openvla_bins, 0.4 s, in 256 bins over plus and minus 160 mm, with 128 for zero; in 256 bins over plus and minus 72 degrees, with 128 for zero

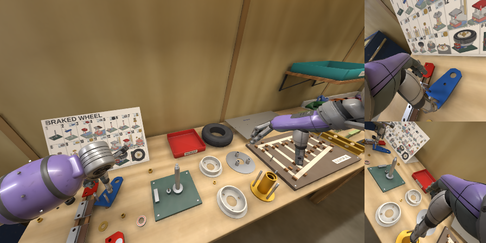R 274 84 362, 0 84 54, -69 -39 61, 96, tips 15 -12 123, 21 106 124, 4 106 125, -13 107 122. L -308 245 464, 3 88 47, 91 17 -37, 73, tips 15 -3 124, 23 -90 126, 7 -90 125, -10 -40 66. Base. Head 1 33. Camera 1373, 0 -84 -54

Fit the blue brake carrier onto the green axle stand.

128 128 128 128 128 128 255 128 128 128 128 128 128 128 128 128 128 128 128 125 131 130 128 104 115 193 128 128 128 128 128 128 128 128 128 128 128 128 128 128 128 128 128
